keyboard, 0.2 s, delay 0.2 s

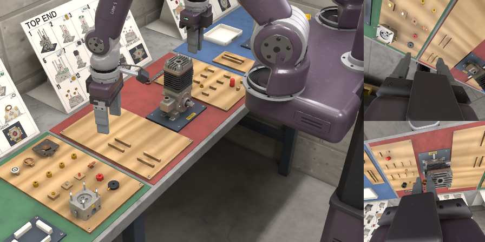R 50 691 1294, 0 100 1, -55 1 -83, 14. L -165 737 998, 0 100 0, 26 0 96, 68. Base. Camera 1771, 1 59 80, 100 -2 0

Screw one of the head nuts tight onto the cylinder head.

R> a1 f9 s1 q1 x14
